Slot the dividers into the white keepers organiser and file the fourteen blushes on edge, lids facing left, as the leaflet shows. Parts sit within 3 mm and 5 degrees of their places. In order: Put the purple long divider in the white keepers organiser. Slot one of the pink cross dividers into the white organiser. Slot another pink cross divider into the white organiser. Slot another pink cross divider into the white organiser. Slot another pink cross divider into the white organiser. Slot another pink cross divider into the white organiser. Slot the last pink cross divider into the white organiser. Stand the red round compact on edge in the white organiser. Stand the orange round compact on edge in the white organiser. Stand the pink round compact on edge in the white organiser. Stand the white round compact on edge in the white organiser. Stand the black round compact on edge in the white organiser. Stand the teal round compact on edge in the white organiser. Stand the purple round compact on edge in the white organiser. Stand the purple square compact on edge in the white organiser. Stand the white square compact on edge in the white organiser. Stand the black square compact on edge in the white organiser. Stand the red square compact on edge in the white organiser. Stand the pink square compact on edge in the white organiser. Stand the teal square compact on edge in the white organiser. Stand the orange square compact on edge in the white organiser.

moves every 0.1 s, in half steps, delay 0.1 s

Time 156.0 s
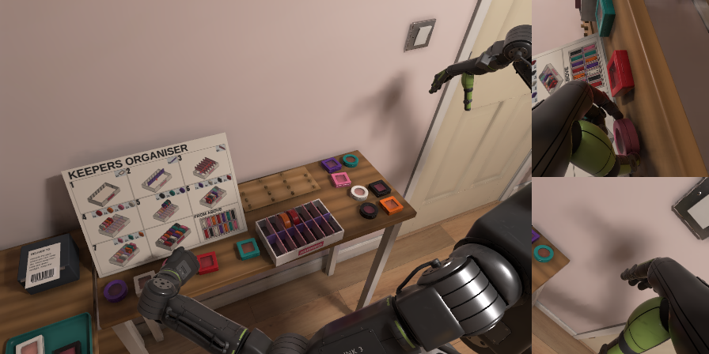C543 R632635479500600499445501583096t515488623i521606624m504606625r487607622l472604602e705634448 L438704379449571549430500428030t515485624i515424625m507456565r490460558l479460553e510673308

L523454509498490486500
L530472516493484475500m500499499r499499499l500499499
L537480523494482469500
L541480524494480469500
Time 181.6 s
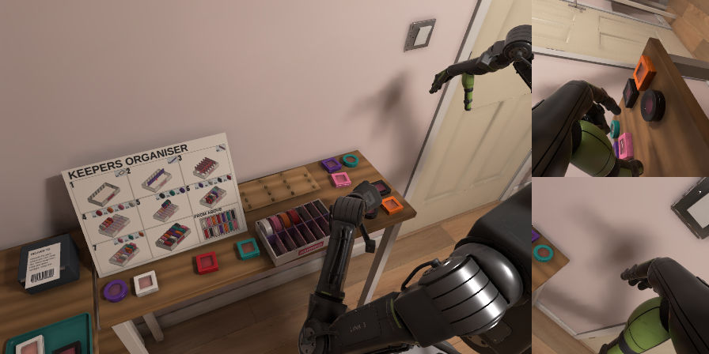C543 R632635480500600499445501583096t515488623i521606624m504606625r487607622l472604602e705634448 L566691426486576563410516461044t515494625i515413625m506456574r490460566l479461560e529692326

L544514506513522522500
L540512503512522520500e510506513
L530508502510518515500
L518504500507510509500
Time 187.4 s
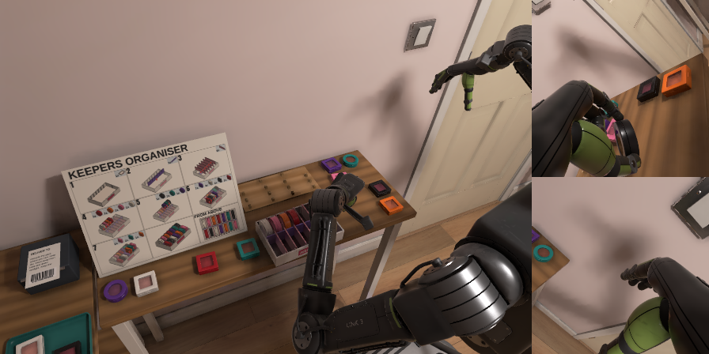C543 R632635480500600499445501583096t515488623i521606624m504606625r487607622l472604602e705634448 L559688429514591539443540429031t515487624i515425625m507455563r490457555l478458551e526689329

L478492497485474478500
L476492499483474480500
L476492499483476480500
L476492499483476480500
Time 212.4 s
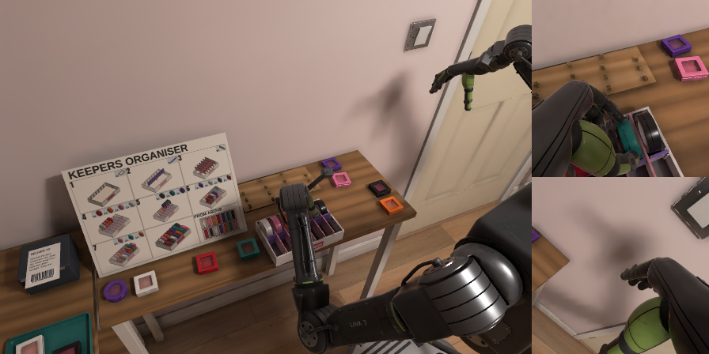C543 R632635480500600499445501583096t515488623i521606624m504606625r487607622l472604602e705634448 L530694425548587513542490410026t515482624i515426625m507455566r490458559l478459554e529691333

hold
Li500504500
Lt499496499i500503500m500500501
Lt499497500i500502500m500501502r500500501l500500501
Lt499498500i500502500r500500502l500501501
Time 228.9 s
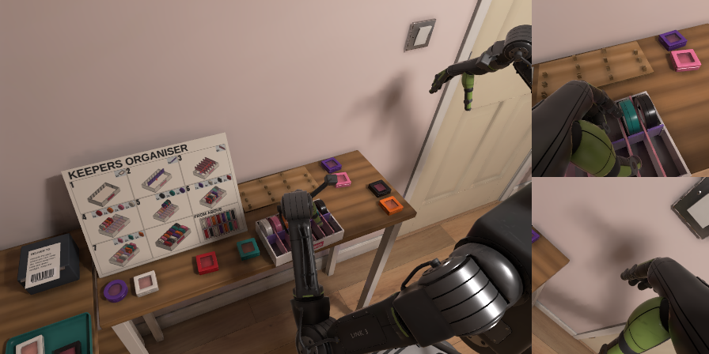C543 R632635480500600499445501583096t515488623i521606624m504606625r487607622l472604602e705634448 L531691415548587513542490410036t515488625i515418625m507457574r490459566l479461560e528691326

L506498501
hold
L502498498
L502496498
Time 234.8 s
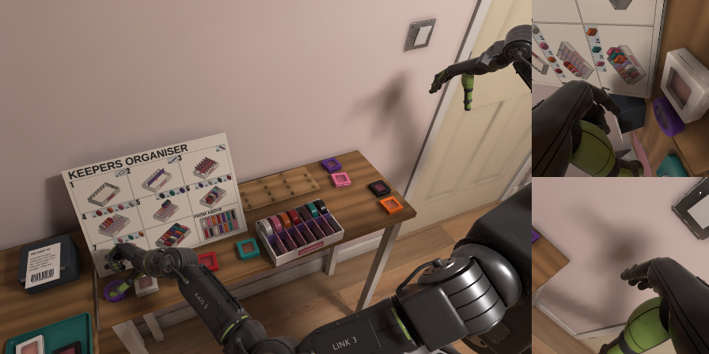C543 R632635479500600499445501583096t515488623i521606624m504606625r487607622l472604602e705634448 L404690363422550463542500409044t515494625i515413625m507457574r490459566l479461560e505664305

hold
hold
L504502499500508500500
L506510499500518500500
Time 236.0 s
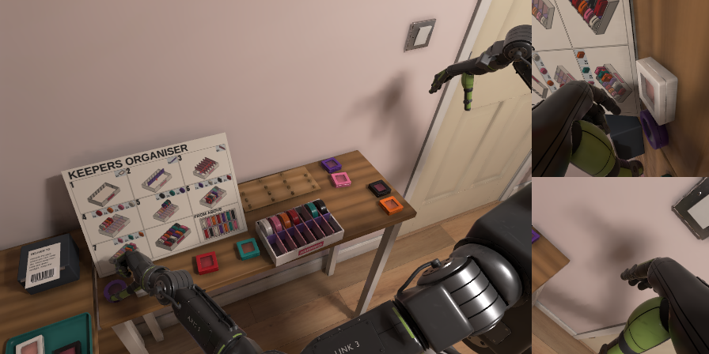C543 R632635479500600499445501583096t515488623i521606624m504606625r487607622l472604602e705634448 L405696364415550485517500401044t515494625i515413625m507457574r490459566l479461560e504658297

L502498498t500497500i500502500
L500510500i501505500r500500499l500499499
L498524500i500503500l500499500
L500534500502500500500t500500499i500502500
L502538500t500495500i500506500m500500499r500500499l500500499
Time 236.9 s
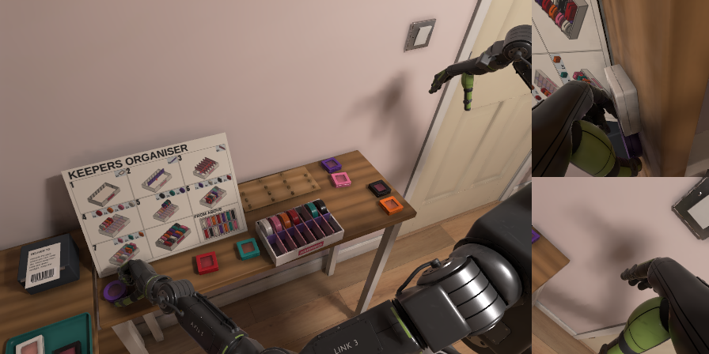C543 R632635479500600499445501583096t515488623i521606624m504606625r487607622l472604602e705634448 L405706364415550485517500401037t515490625i515419625m507457574r490460566l478461559e506663300

hold
Lt500495500i500505500
hold
Lt500495500i500505500
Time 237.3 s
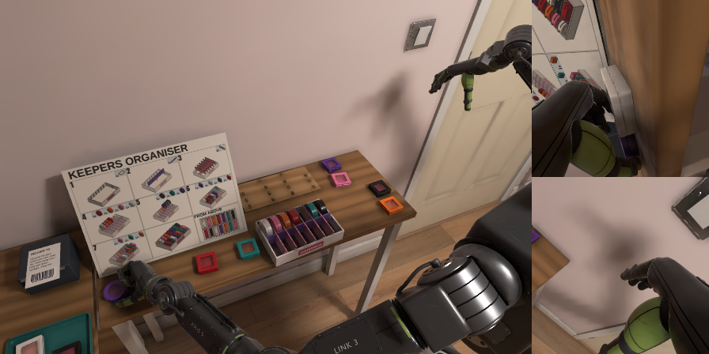C543 R632635479500600499445501583096t515488623i521606624m504606625r487607622l472604602e705634448 L405707364415550485517500401034t515487624i515419625m507457575r490460566l479461559e506663300

Lt500501500i500501500
Lt500496500i500505500m500500499r500500499
Lt501492499i501509499m500500497r500500497l500500498
Lt501488499i501511499
Lm500500497r500500497l501500497
Lt500487498i501512498m500500497r500500497
Lm500500497r500500497l501499497
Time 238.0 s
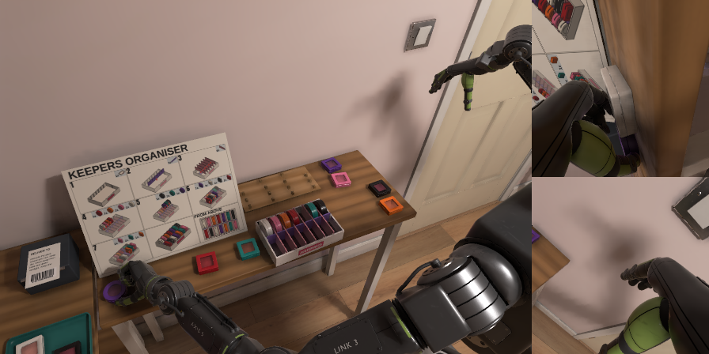C543 R632635479500600499445501583096t515488623i521606624m504606625r487607622l472604602e705634448 L405707364415550485517500401030t515485624i515422625m507457572r490460563l479461557e506663300

Lm500500497r500500497
L502496500m500500497r500500497l500500498
L502490500m500500497l500500498
L504480501m500500497r500499497l500500498
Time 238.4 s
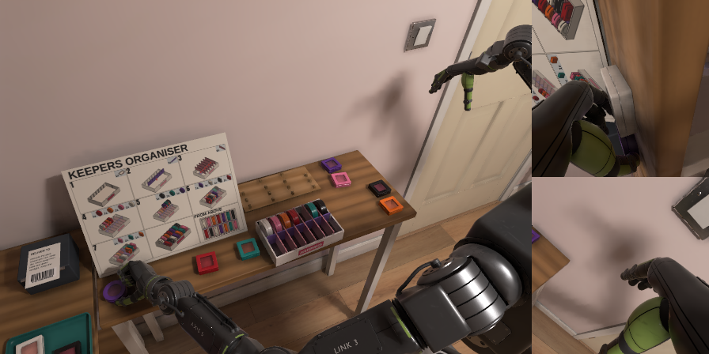C543 R632635479500600499445501583096t515488623i521606624m504606625r487607622l472604602e705634448 L405707364415550485517500401030t515485624i515423625m507457568r490460560l479460554e506663300

L508460501
L519446507501498496500m500499498l500499499
L544448520502496484500
L570458532506494471500m500499498r499499499l500499499
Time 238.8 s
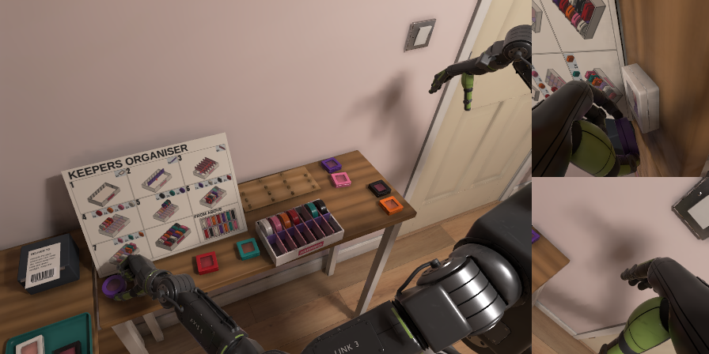C543 R632635479500600499445501583096t515488623i521606624m504606625r487607622l472604602e705634448 L407699365415551485518501402030t515485624i515423625m507456564r491459557l479460552e505660297

L584464539508494467500
L589464542509494465500
L591466544509492465500t501488499r500498499l500499500
L591464544509492465500
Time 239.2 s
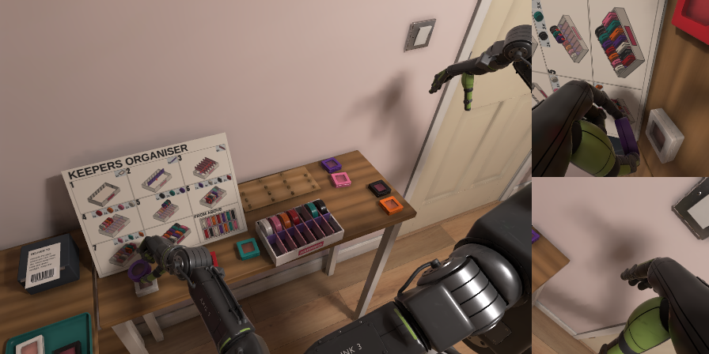C543 R632635479500600499445501583096t515488623i521606624m504606625r487607622l472604602e705634448 L424692373430570485522501402031t515485624i515423625m507455563r490458556l478459551e504656294

L593468545509492465500
L589468542509492465500
L589470542509494465500
L589472542509494465500
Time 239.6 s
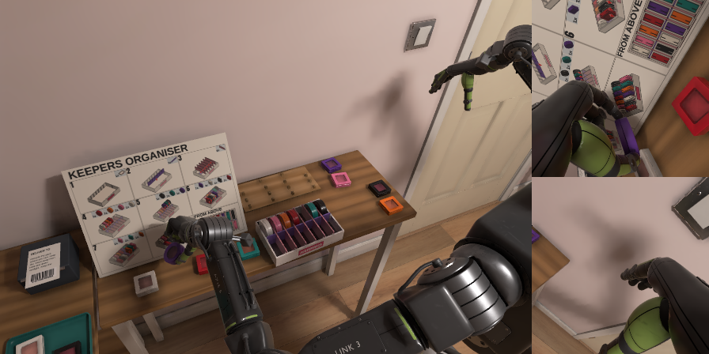C543 R632635479500600499445501583096t515488623i521606624m504606625r487607622l472604602e705634448 L444686383451586487528501404031t515485624i515423625m507455563r490457556l478458551e503656298

L589476542509492465500
L591478544509492463500
L589480544509494463500
L589480544509494465500
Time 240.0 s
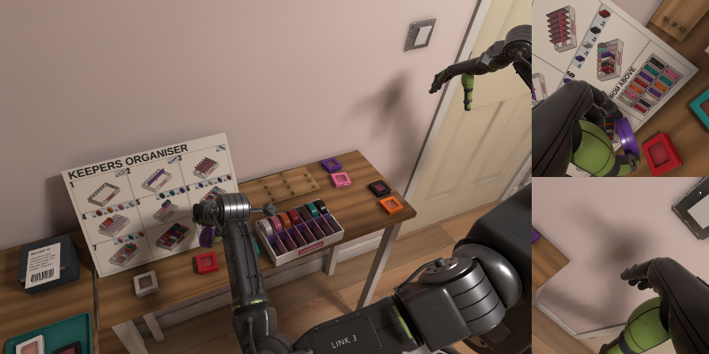C543 R632635479500600499445501583096t515488623i521606624m504606625r487607622l472604602e705634448 L464682393476597491533500406030t515485624i515423625m507455563r490457556l478458551e502659305

L589484542509494465500
L591488542509494465500
L589490542509492465500
L591492542507492465500
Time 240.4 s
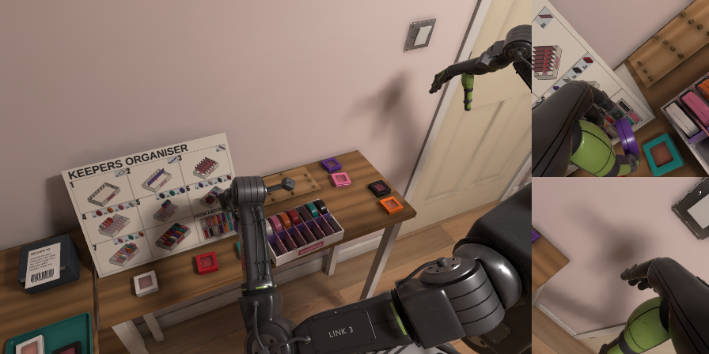C543 R632635479500600499445501583096t515488623i521606624m504606625r487607622l472604602e705634448 L485679403502600497537497407030t515485624i515423625m507455563r490457556l478458551e503663314

L589492542509494465500
L589494542509494465500
L589496542509492465500
L587498542509492465500
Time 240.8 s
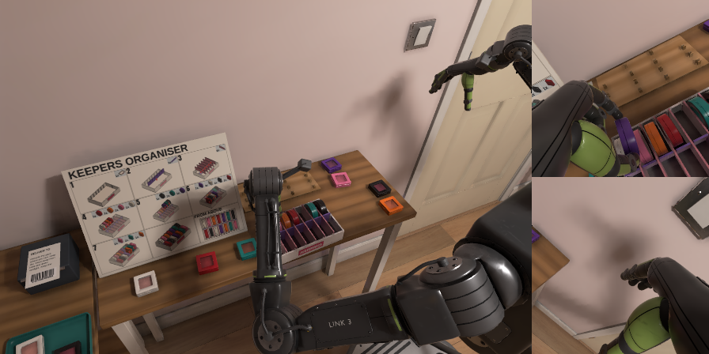C543 R632635480500600499445501583096t515488623i521606624m504606625r487607622l472604602e705634448 L505677413528596504540492409030t515485624i515423625m507455563r490457556l478458551e506669323

L574510534508494471500
L557524524505496476500
L531532512
L508530503503500496500
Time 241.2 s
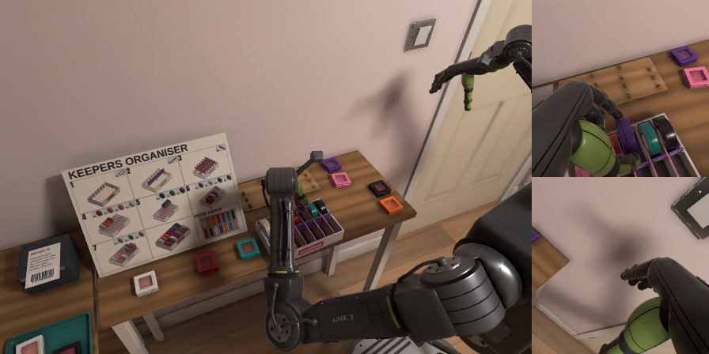C543 R632635480500600499445501583096t515488623i521606624m504606625r487607622l472604602e705634448 L522680421549587511542487410030t515485624i515423625m507455563r490457556l478458551e512676329

L500518498
hold
hold
hold
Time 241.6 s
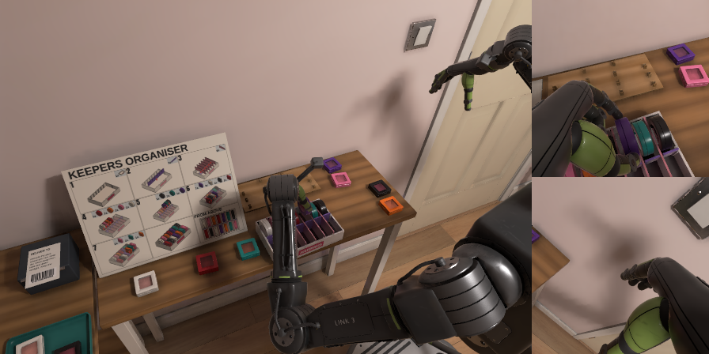C543 R632635480500600499445501583096t515488623i521606624m504606625r487607622l472604602e705634448 L524684422550586511542488410030t515485624i515423625m507455563r490457556l478458551e514678328

hold
hold
L499498496
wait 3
L500502500500500502500
L500508500501500504500
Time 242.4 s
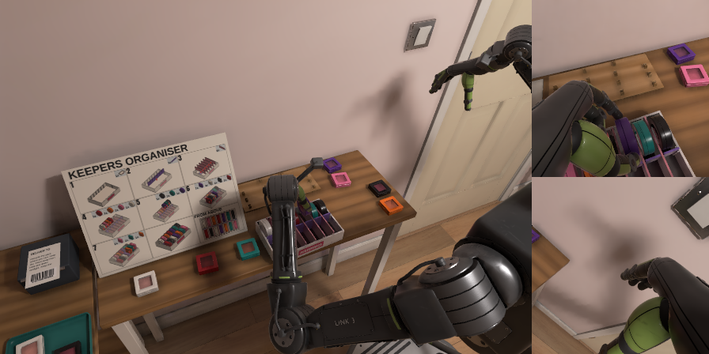C543 R632635480500600499445501583096t515488623i521606624m504606625r487607622l472604602e705634448 L523684421550586511542488410030t515485624i515423625m507455563r490457556l478458551e514678327

L500518500
L502528500502498502500
L502536500
L500534498
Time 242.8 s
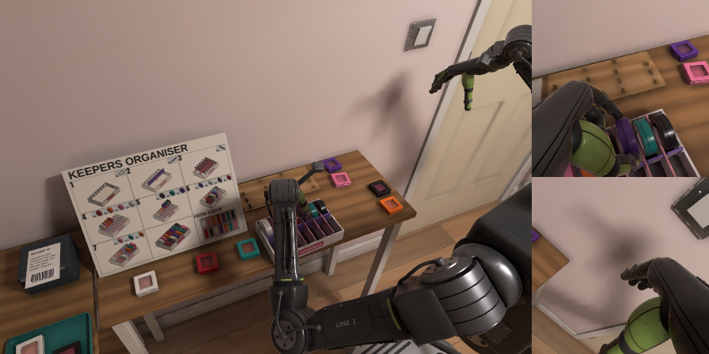C543 R632635480500600499445501583096t515488623i521606624m504606625r487607622l472604602e705634448 L523688422548587512543489410030t515485624i515423625m507455563r490457556l478458551e515680326

L500524498
L500514498
hold
hold
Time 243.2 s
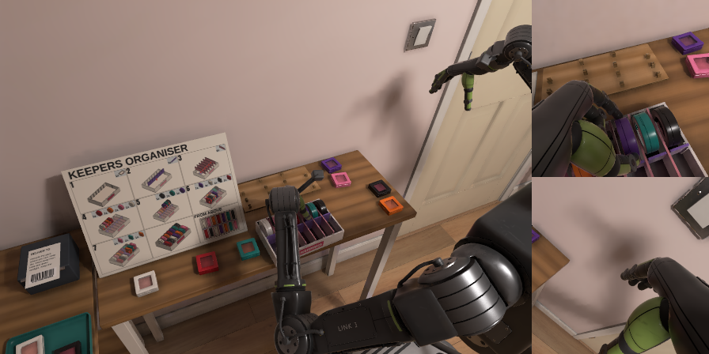C543 R632635480500600499445501583096t515488623i521606624m504606625r487607622l472604602e705634448 L523694422548587513543489410030t515485624i515423625m507455563r490457556l478458551e517682324

hold
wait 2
Lt499491499i501509500
Lt499493499i501506500m500500501
Lt499495499i501505500m500500502r500501502l501500501
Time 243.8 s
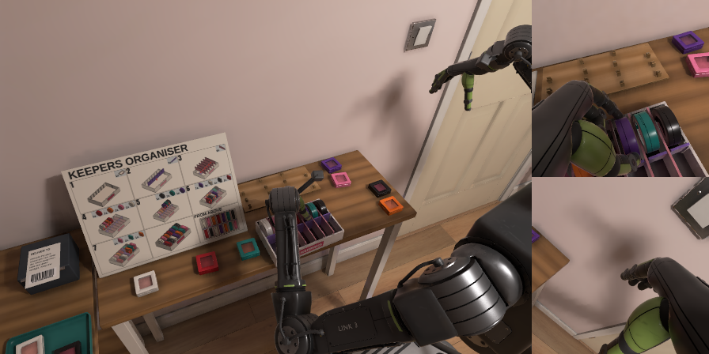C543 R632635480500600499445501583096t515488623i521606624m504606625r487607622l472604602e705634448 L523694422548587513543489410030t516485624i515423626m507455563r490457556l478458551e517682324

Lt499496499i500505499m500500503r500501503l501501502
Li500504500m500501504r500501503l501501503
Lt499497500i500503500m500501504r500501503l500501503
Lt499498500i500502500
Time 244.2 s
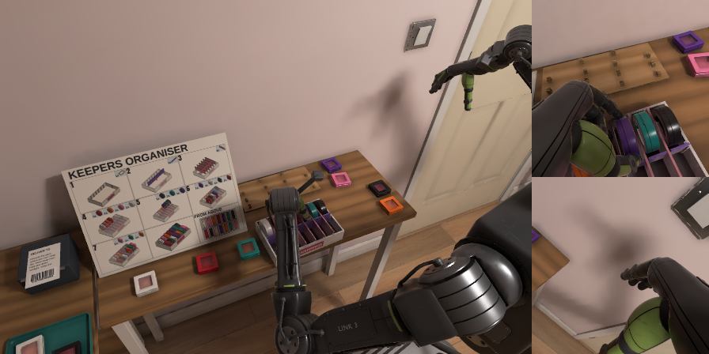C543 R632635480500600499445501583096t515488623i521606624m504606625r487607622l472604602e705634448 L523694422548587513543489410031t515485624i515422626m507456567r490458559l479459554e517682324

Lt500499500i500501500m500500499r500501500l500500499
Lt500501500i500500499m500499497r500500498
Lt500503500i500498500
Lt500504500i500497500r500499499
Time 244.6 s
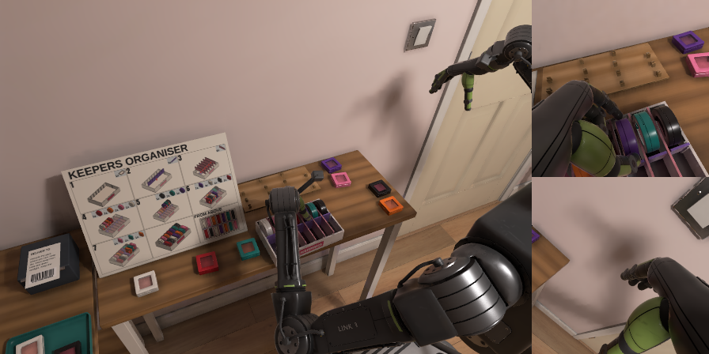C543 R632635480500600499445501583096t515488623i521606624m504606625r487607622l472604602e705634448 L523694422548587513543489410032t516486624i515422625m507456566r490459559l478459553e517682324

Lt500503500
Li500498500
Li500498500
Lm500501503r500500502l500500502
Lm500501505r500502503l501502503
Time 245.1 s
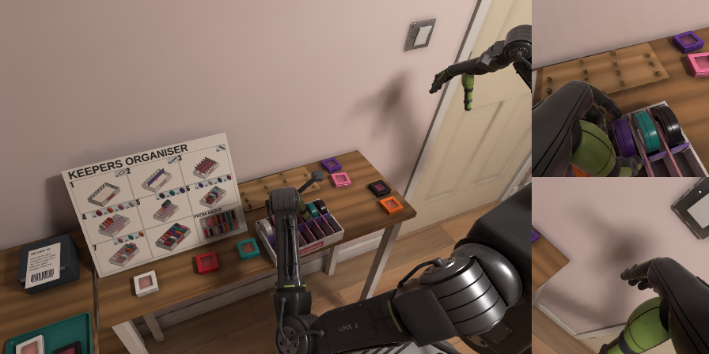C543 R632635480500600499445501583096t515488623i521606624m504606625r487607622l472604602e705634448 L523694422548587513543489410037t515489624i515418626m507456565r490458558l478459553e517682324

Lm500500506r500502504l501502503
Lm500500505r500502503l501501503
L500494498t499499500m500500504r500501503l500500502
L500486500l500500502
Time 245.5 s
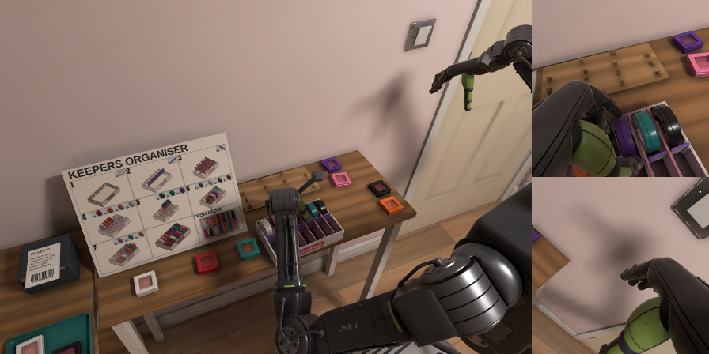C543 R632635480500600499445501583096t515488623i521606624m504606625r487607622l472604602e705634448 L523694422548587513543489410037t516489624i515418626m507456572r490460563l479461557e517682324

L500468502r500500502
L501452506500502502500t500501500l500500501
L506458515503510508500r500499501l500500501
L513478522508520517500t500502500i500499500r500499501
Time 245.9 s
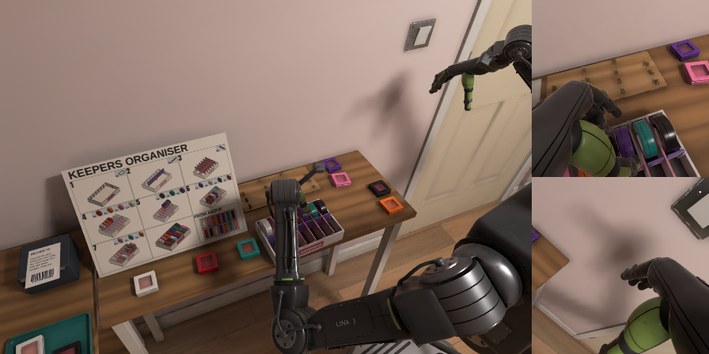C543 R632635480500600499445501583096t515488623i521606624m504606625r487607622l472604602e705634448 L524687424546588512542490410036t515488624i515418626m507457574r490460565l479461559e515679327

L519492527509524523500
L524496533511524526500t500502500i500498500
L526496536511526524500
L526498536511526524500t500502500i500498500
